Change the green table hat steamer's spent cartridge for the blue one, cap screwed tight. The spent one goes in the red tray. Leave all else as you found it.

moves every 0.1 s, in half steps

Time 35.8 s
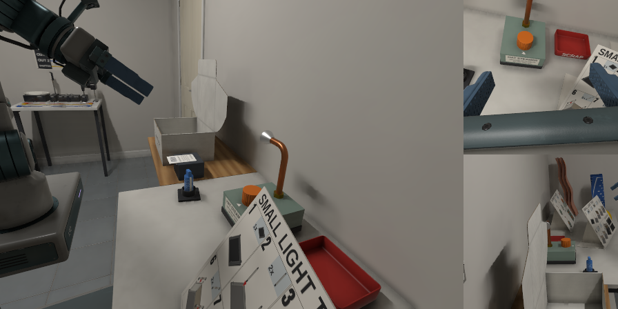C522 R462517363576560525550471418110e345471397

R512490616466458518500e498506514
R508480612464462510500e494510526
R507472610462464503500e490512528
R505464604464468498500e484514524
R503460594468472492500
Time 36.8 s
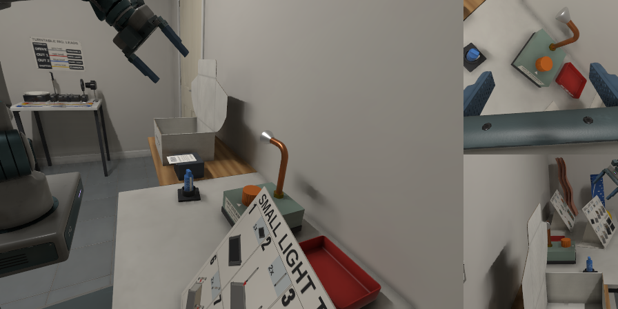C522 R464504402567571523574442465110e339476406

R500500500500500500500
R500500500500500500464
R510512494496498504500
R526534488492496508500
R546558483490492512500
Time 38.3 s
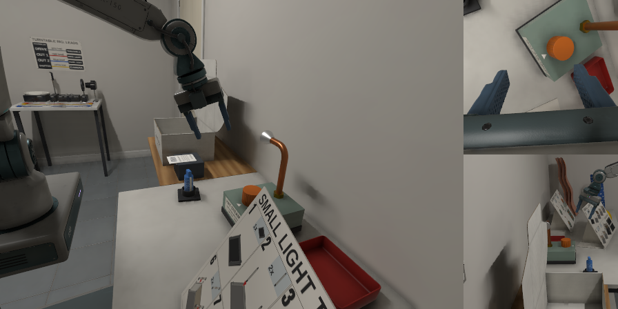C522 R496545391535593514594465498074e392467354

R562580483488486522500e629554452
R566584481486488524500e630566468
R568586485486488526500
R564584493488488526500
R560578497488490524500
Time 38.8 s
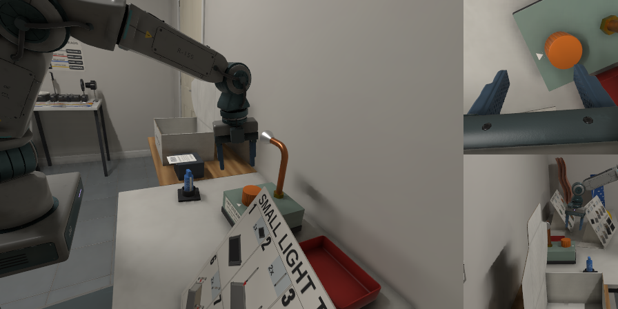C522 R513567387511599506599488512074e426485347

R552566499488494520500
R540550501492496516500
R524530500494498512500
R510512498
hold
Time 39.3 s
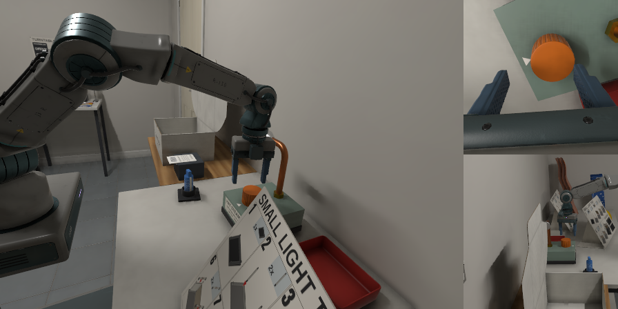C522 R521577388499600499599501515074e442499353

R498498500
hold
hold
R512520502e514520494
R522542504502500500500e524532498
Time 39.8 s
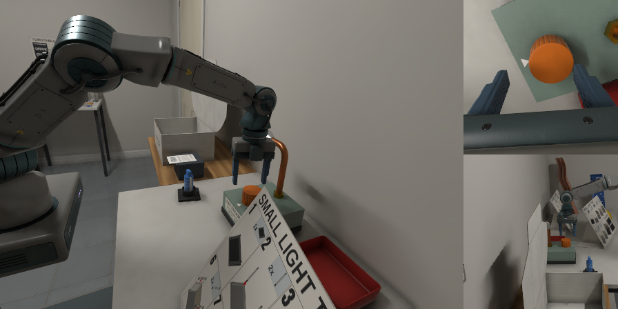C522 R522580388500600500599500515074e443501352

R522560502e526534500
R512560504e520528500
R504552502
R502542500
R500522500
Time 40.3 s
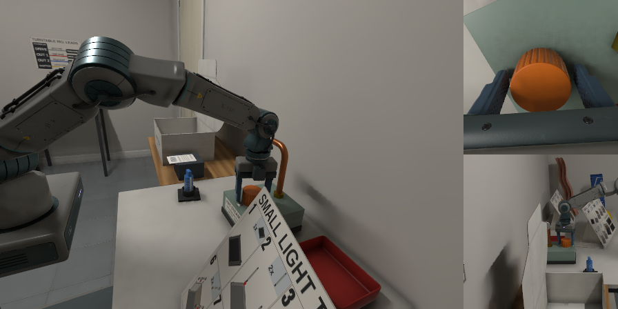C522 R524593388499600500599500515074e448508352

hold
R500500500
hold
R500500498500500500460
R500498500500500500460
R500498500500500500460
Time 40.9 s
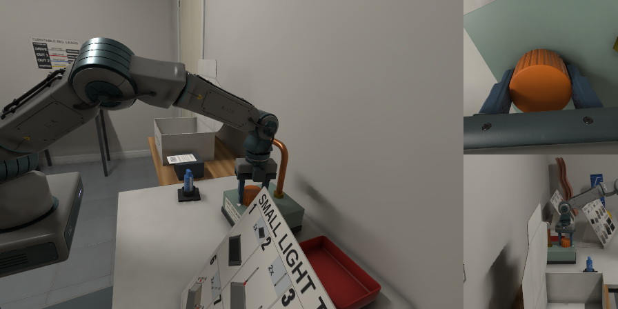C522 R524594388500600500599500515057e448508352

R500498500500500498490
R500498500500496498490
R500498500500470500490
R500498500500438498500
R500498500500410498500e504516476
R500498500500394498500
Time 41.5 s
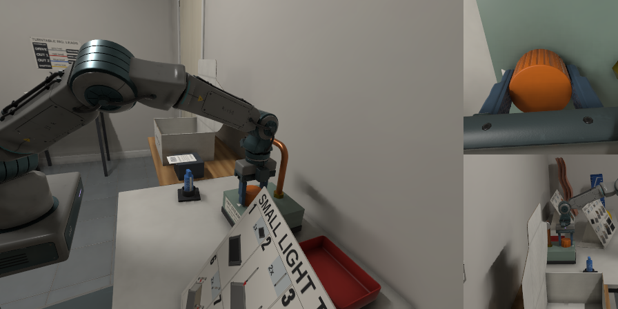C522 R524593388500600500586500551057e449510350

R500498500500386500500
R500498500500386500500e504520476
R500498500500386500500
R498498500500386500500
R498498500500386500500e504522478
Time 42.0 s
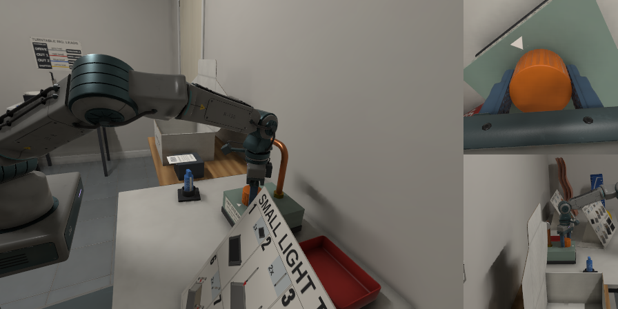C522 R525593388500600500500500600057e450515345

R498498500500386500500
R498498500500386500500
R498498500500388500500e506522484
R500498500500388500500
R500498500500386500500
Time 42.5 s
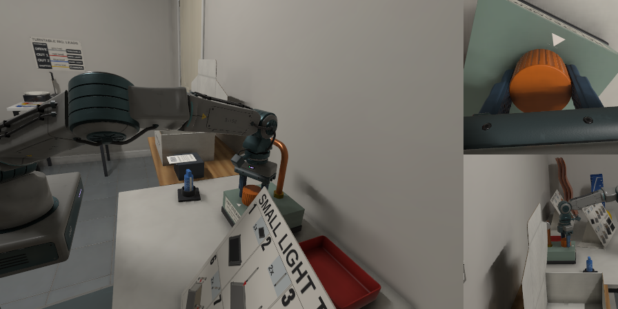C522 R524593388500600500414500551057e452521340

R500498500500386500500e504522486
R500498500500386500500
R500498500498386500500e506524490
R500498500498388500500
R500498500498402500500
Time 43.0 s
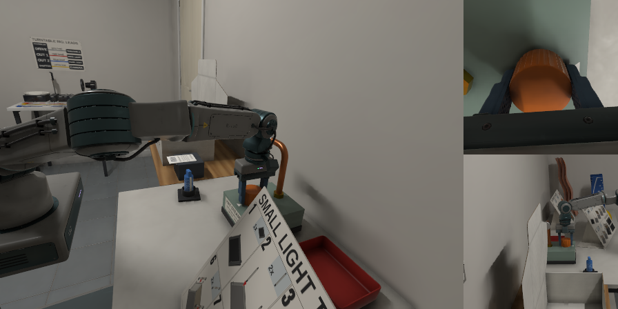C522 R524593388500600501412501452057e453526337

R500498500498420500500
R500498500498454500500e502510496
R500498500498482500500
hold
hold
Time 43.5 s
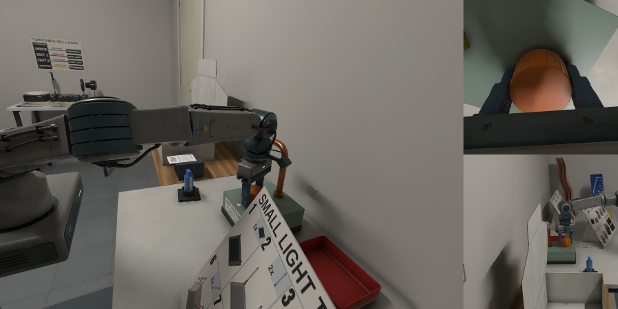C522 R524593388500600501436501423057e453528336

R500498500498502500511
hold
hold
R500500500500500500500
R500500500500504500500
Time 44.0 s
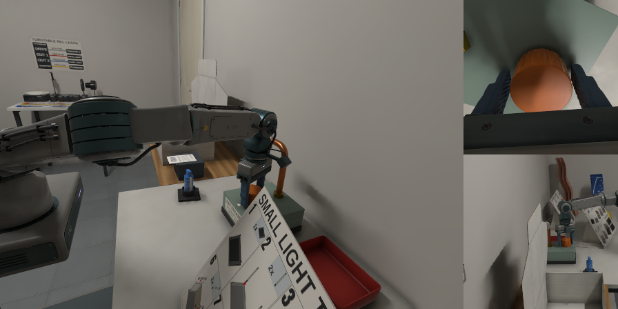C522 R524593388500600500436500423068e453528336

R500500500500530500500
R500500500500562500500
R500500500500588500500e496486506
R500500500500604500500
R500500500502612500500e496482508
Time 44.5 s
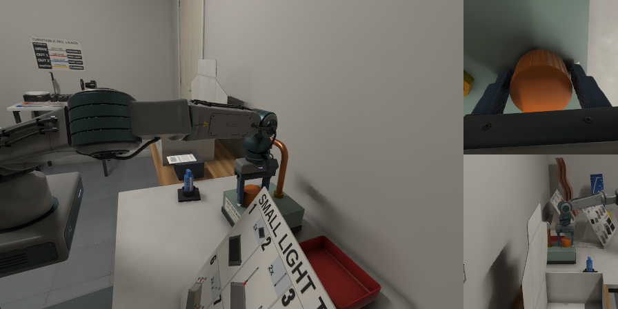C522 R524593388500600500404500472068e453525338

R500500500500614500500
R498500498500614500500e496482510
R500498500500614500500
R500500500500614500500
R500500500500614500500e494478512
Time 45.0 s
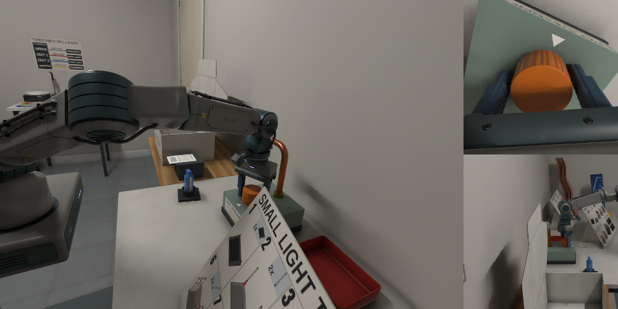C522 R525593388500600500428500569068e451519341

R498500500500614500500
R500500498500614500500e492480512
R500500500500612500500
R500500500500612500500e494482516
R500498500500614498500
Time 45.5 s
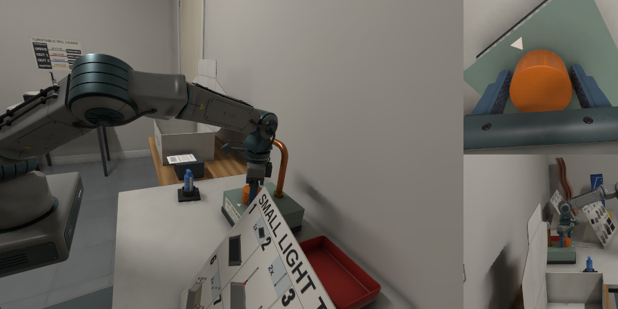C522 R524593388500600500522500598068e450514345

R500498500500614498500
R500498500502614500500e496482520
R500500500502612500500
R500500498500598500500
R498498502500578500500e496488514
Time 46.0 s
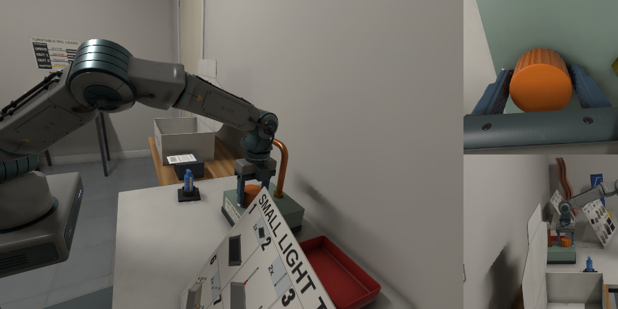C522 R524593388500600500594500534068e448508351

R500500500500546500500
hold
R500500500500502500500
hold
R500500500500500500460
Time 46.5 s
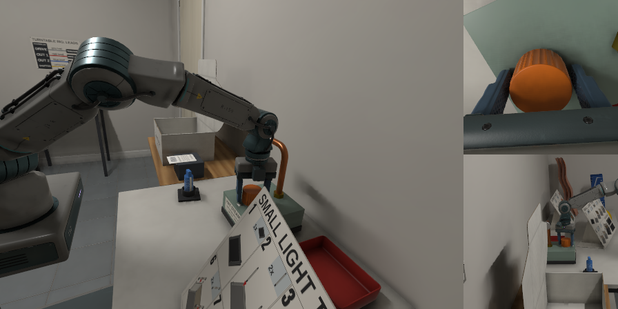C522 R524593388500600500599500514068e448508352

R500500500500500500460
R500500500500500500460
R500500500500500500490
R500500500500494500490
R500500500500468500490
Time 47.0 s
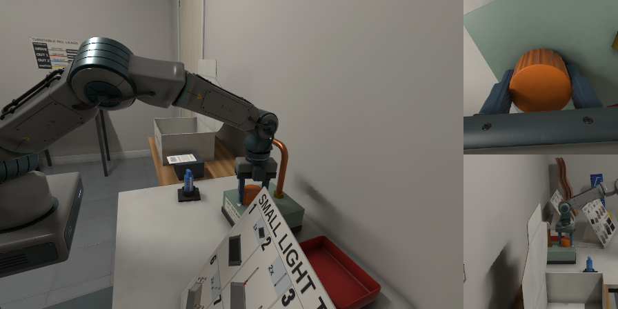C522 R524593388500600500599500515057e448508352

R500500500500438500500
R500500500500412500500e504516478
R498500500500396500500
R498498500500388500500
R498498500500386500500e504520476
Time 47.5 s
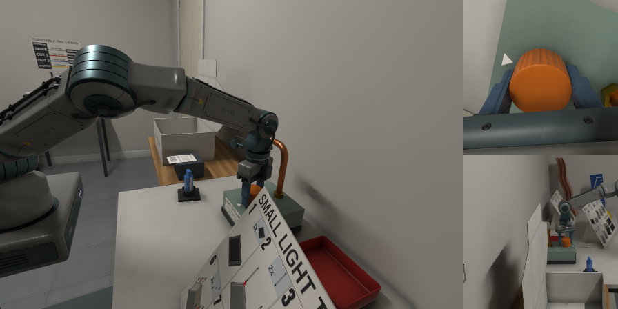C522 R525593388500600500558500581057e449511347

R498498500500386500500
R498498500500386500500
R498498500500386500500e506522480
R498498500500386500500
R498498500500386500500e506524482
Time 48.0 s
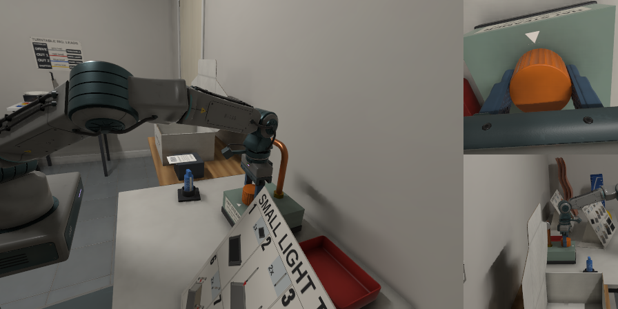C522 R525593388500600500459500591057e451517342

R498498500500386500500
R498498500500386500500e504522484
R498498498500388500500
R498498498498388500500e504522486
R498498498498386500500
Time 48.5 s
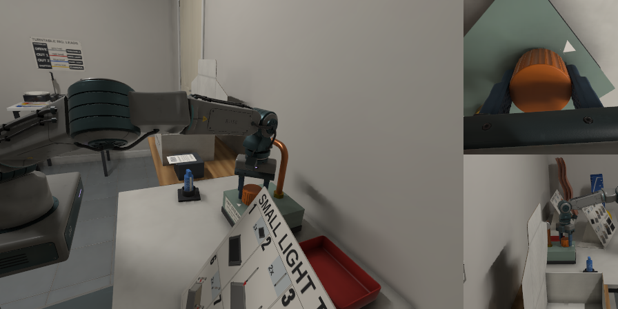C522 R524592388500600500401500512057e452523338

R500498498500386500500
R500498500500388500500e504522490
R500498500498402500500
R500498500500420500500
R500498500500454500500
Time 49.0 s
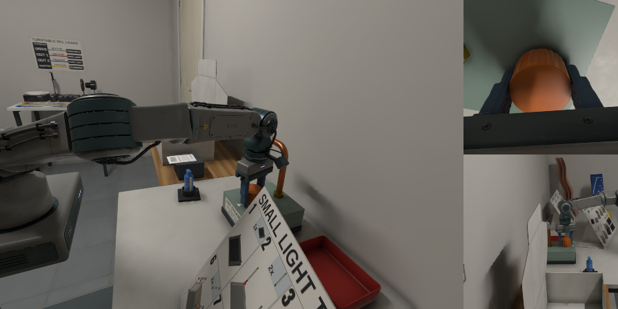C522 R524592388500600500430500428057e453528336

hold
R500498500500498498500
hold
hold
R500498498500500500511
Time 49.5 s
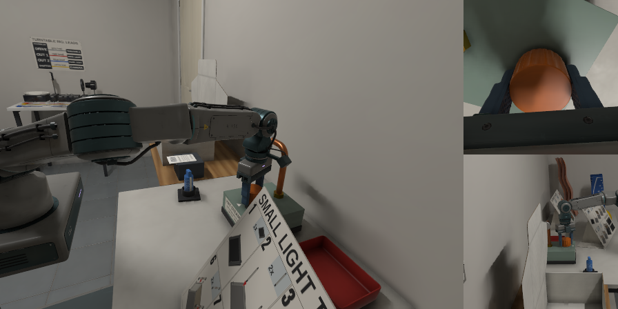C522 R524592388500600500436500423059e453528336

hold
R500500500
hold
R500500500500504498500
R500500500500530500500
R500500500500562500500e500494504
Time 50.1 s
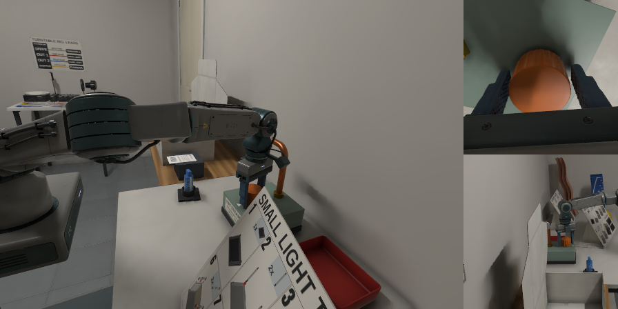C522 R524592388500600500425500434068e453527336

R500500502500588500500
R500500500500604500500e496484508
R500498500500612500500
R500500500500614500500e496482510
R500500500500614500500
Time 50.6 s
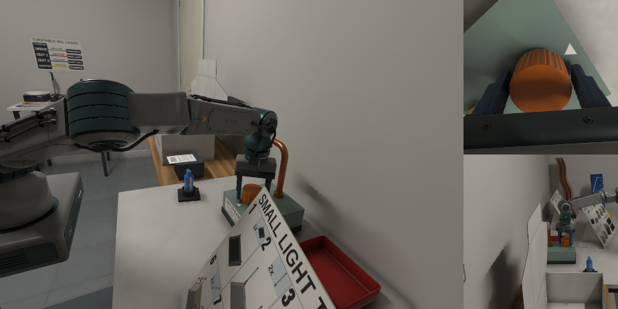C522 R524592388500600500403500524068e452523339

R500500500500614500500e496482510
R500498500500614500500
R500500500500614500500
R500500500500614500500e494480514
R500500500500614500500
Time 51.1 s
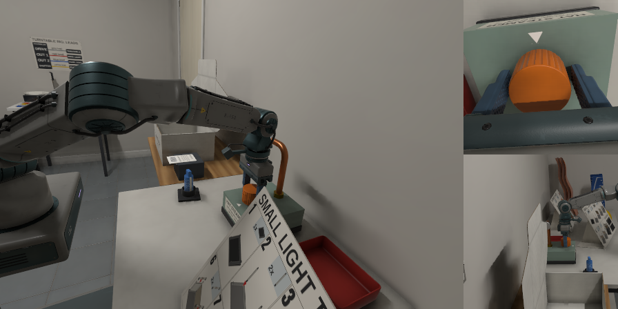C522 R524592388500600500471500596068e451517342

R500500498502614500500
R500498500500612498500e492478516
R498498500500612500500
R500500500500614500500
R500500500500614500500e494480520
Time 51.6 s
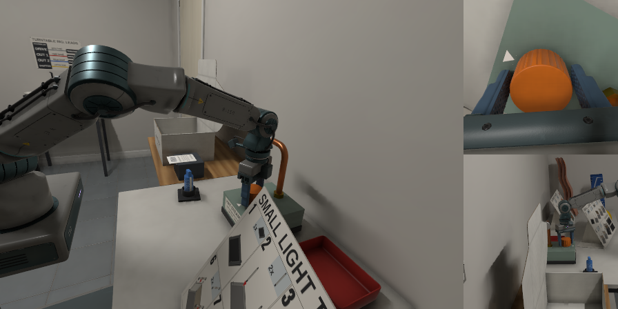C522 R524592388500600500568500573068e449511348

R500500500500612500500
R500500498502598500500
R500498500500578498500e494488512
R500500500500546498500
R500500500500518500500
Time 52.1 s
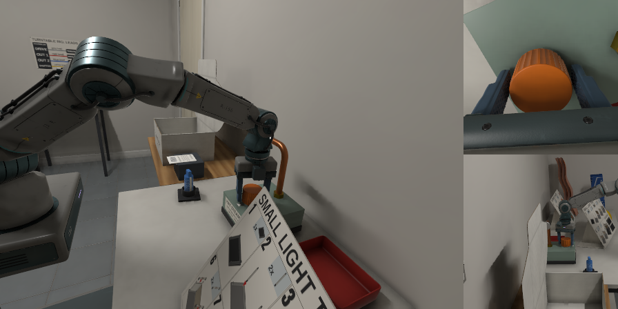C522 R524592388501600500599499514068e448508351

hold
hold
R500500500500498500460
R500500500500498500460
R500500500500500500460
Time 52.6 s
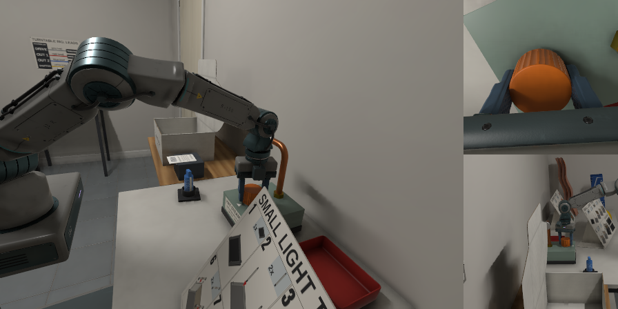C522 R524592388500600500599500514056e448508351

R500500500500500500490
R500500500500494500490
R500500500500468500490
R500498500500438500500
R500498500500412500500
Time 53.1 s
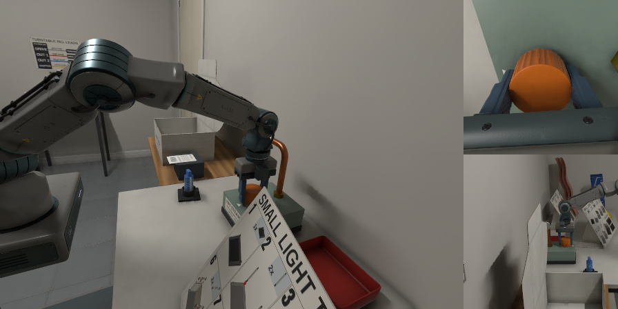C522 R525592388500600500590500543056e448509350

R498498500500396500500e506518476
R498498500500388500500
R498498500500386500500e506522476
R498498500500386500500
R498498500500386500500e506522480
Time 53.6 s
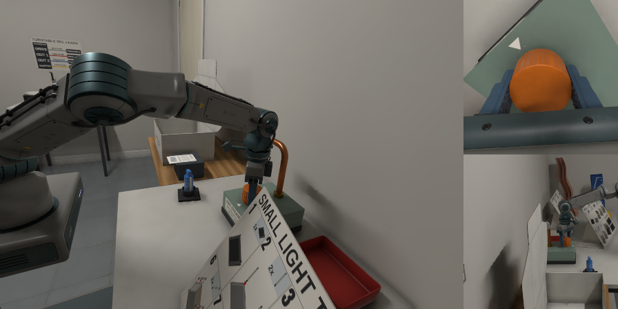C522 R525592388500600501510499599056e450514345

R498498500498388500500
R498498500500388500500e506522482
R498498500500386500500
R498498500498386500500e504522484
R498498500498386500500
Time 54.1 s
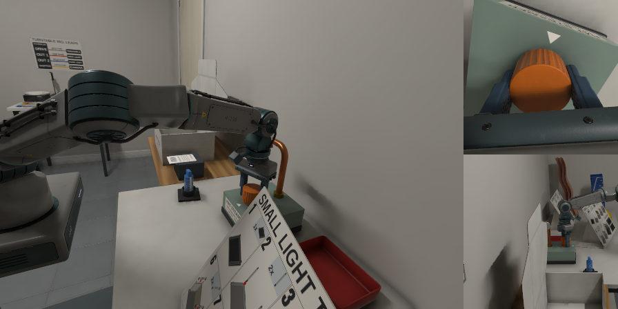C522 R524592388500600501420500560056e451520340

R498498500500386500500
R498498500500386500500e504522486
R498498500500386498500
R498498500500386498500
R500498500500390498500e504518490
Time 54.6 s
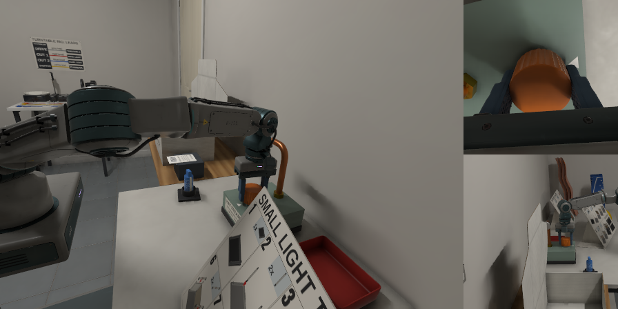C522 R524592388500600500408500461056e452525338

R500498500500402498500
R500498500500420498500
R500498500500452498500e502510494
hold
hold
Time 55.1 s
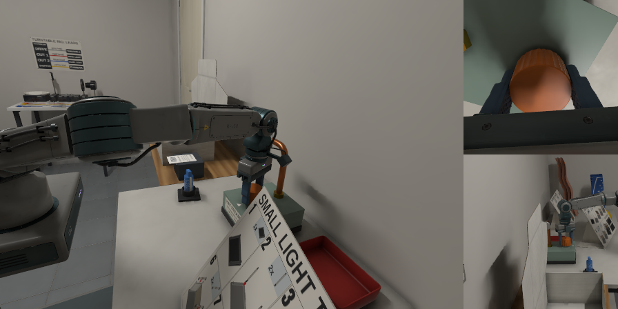C522 R524592388500600500436500423056e453528336

hold
R500498500500500498511
hold
hold
hold
R500500500500518500500
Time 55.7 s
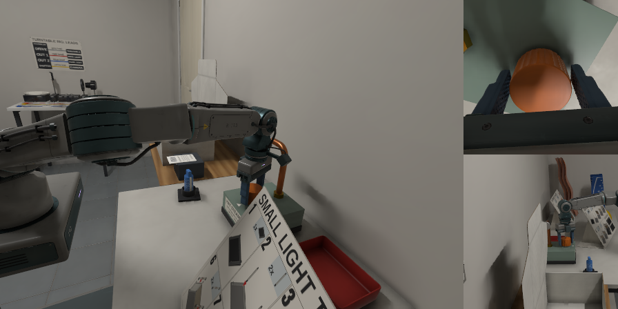C522 R524591388501600500436501423067e453528336

R500500500500546500500
R500500500500576500500e498488506
R500500500500598500500
R500500500500610500500e496484508
R500500500502614500500
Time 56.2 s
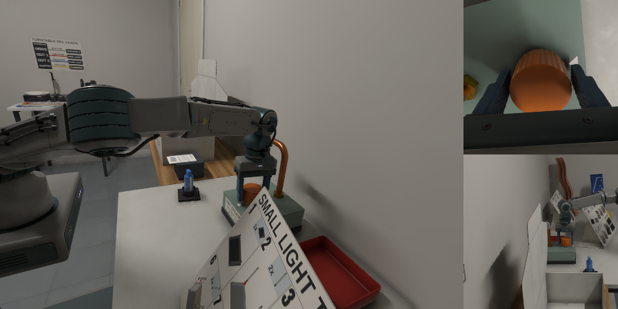C522 R524591388500600500401500483067e452524338

R500502500502614500500
R500498500500612500500e496480512
R500498500500612500500
R500500498500614500500
R500500500500614500500e494480514
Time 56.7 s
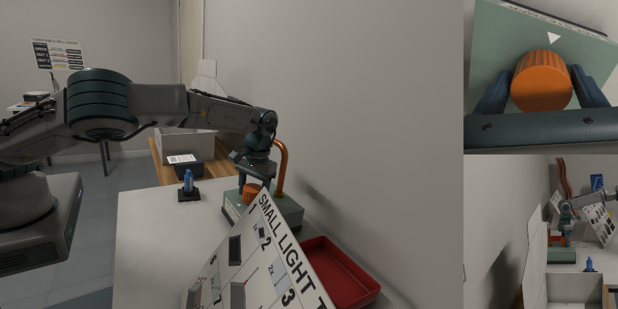C522 R524592388500600500435500576067e451518341

R500500502500614500500
R500500498502614500500e494480514
R500498500502614500500
R498500500500614500500e494480516
R500500500500614500500
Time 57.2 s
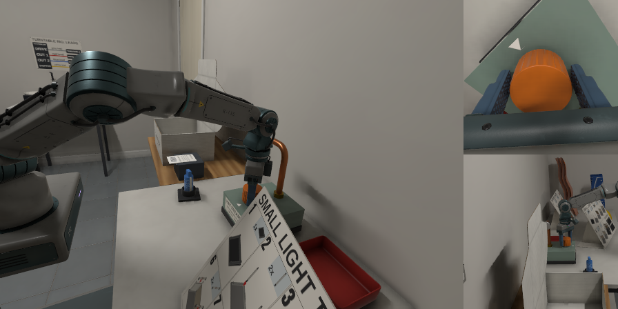C522 R524591388500600500533500594067e449513346

R500500498500612500500e494482518
R500498500500612500500
R500500500500606500500
R500500500500592500500e496486516
R500500500500564500500
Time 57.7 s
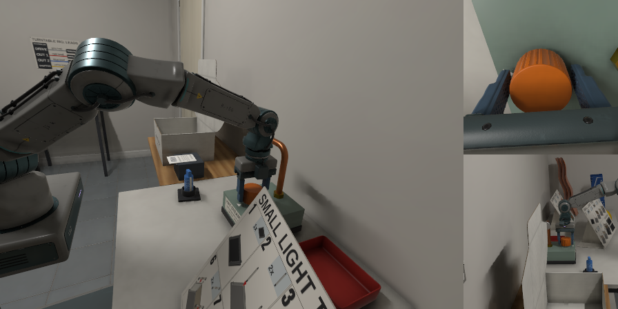C522 R524592388500600500596500527067e448508351

R500500500500530500500
hold
hold
hold
R500500500500500498460
R500500500500500500460
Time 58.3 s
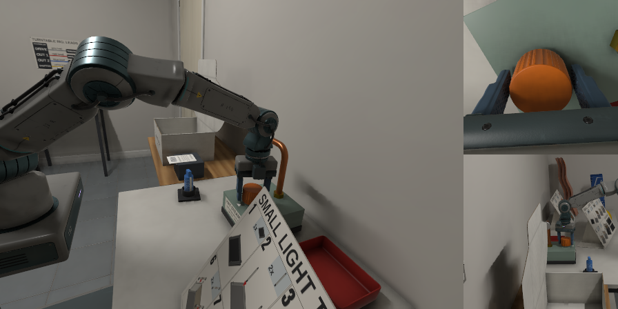C522 R524592388500600500599500514066e448508352

R500498500500500500460
R500498500500498500490
R500498500500482500490
R500498500500454500490
R500498500500424500500e504514482
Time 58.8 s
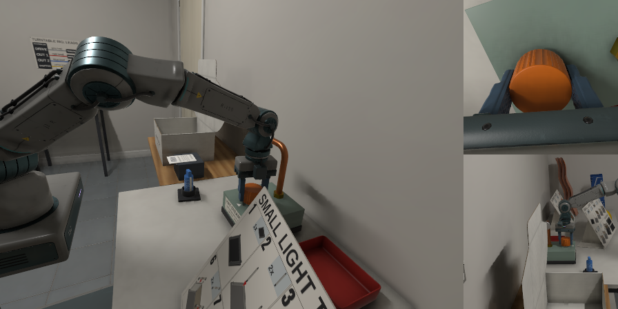C522 R524592388500600500596500529057e448508351

R498498500500402500500
R498498500500390500500
R498498500500388500500e506522476
R498498500500386500500
R498498500498386500500
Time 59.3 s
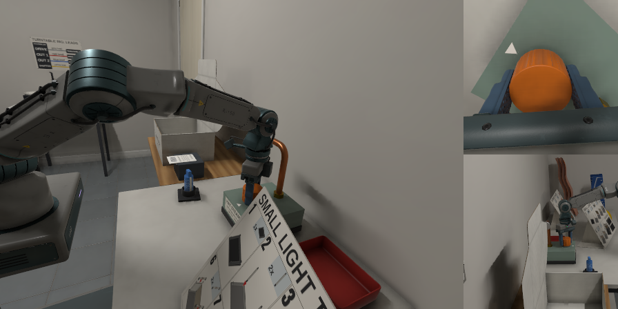C522 R525591388501600501531499595057e449513345

R498498500498386500500e506522480
R498498500498386500500
R498498500498386500500
R498498500498386500500e504522484
R498498500498386500500
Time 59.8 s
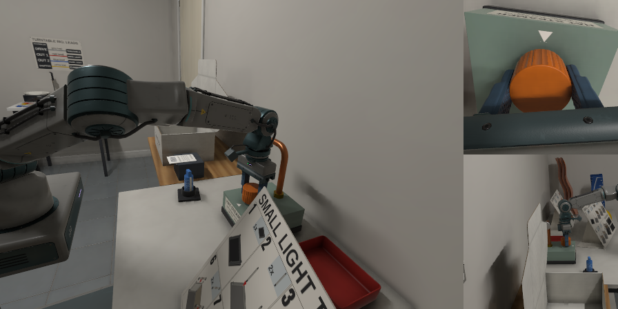C522 R524591388500600501433499575057e451519341

R498498500498388500500
R498498500498388498500e504518488
R498498500498386498500
R498498500498386498500e504520488
R500498500498386498500
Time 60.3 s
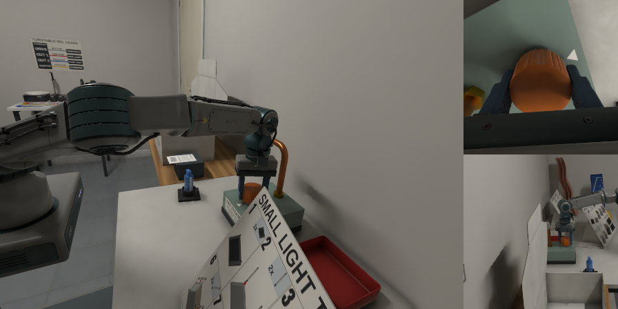C522 R524591388500600500402500481057e452525338

R500498500500394498500
R500498500500408498500e502516490
R500498500500436498500
R500498500500470498500
hold
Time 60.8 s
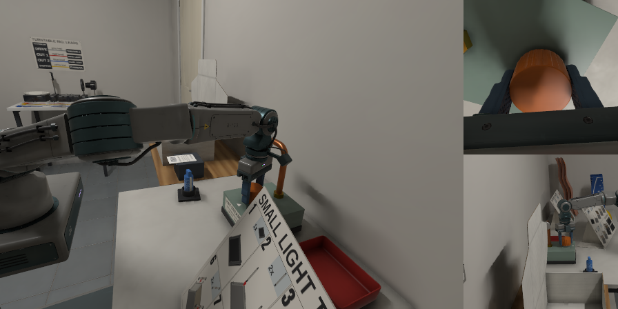C522 R524591388500600500436500423057e453528336

hold
hold
hold
R500498500500500498511
hold
hold
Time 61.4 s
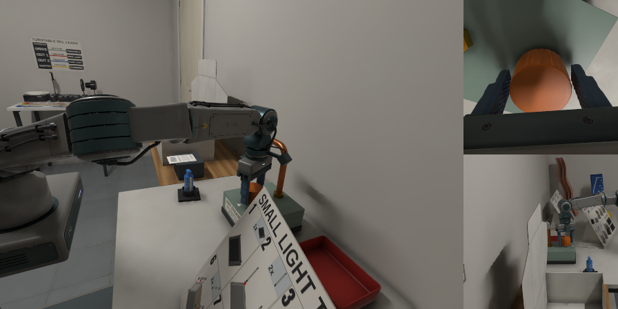C522 R524591388500600500436500423068e453528336

hold
R500500500500518500500
R500500500500546500500
R500500500500576500500e498490504
R498500500500598500500
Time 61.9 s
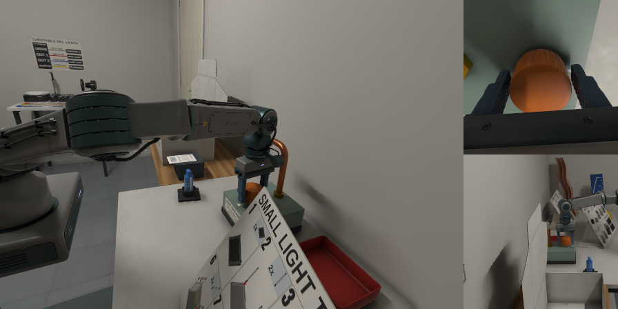C522 R524591388500600500411500454068e453526337

R500500500500610500500
R500500500500614500500e496482510
R500500500502614500500
R500500500502614500500e494482508
R498498500500614500500
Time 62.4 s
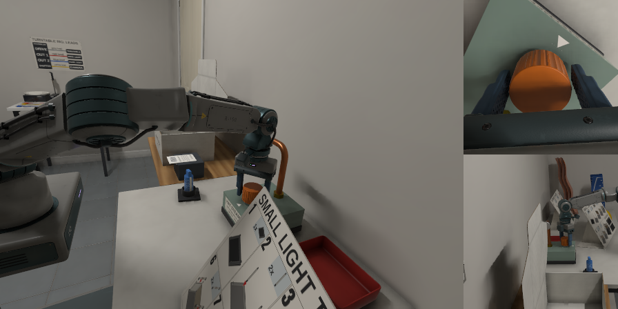C522 R524591388500600500415500553068e451521339

R500500500500612500500e496480514
R500500500500612500500
R500500500500614500500e496482514
R500498500500614500500
R500500498502614500500
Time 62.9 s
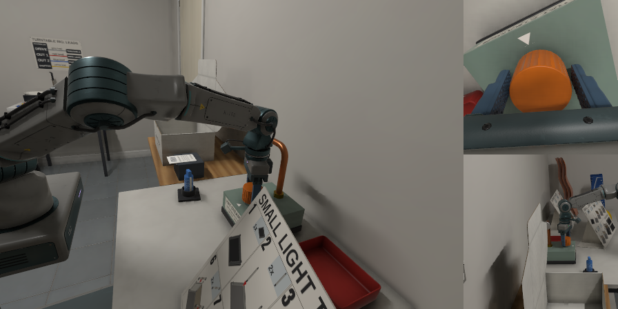C522 R524591388500600500502500600068e450515343

R500500500502614500500e494480516
R500500500500614500500
R500500500500614500500e494482520
R500498500500612500500
R498500500500604500500
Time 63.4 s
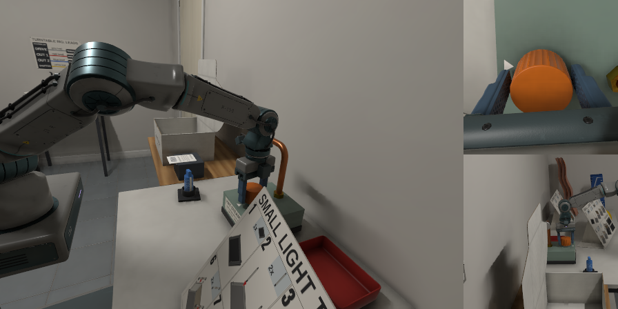C522 R524591388500600500587500550068e448510349

R500498500500590500500e496484516
R500500500500564500500
R502500498500530500500
R500500500500508498500
hold
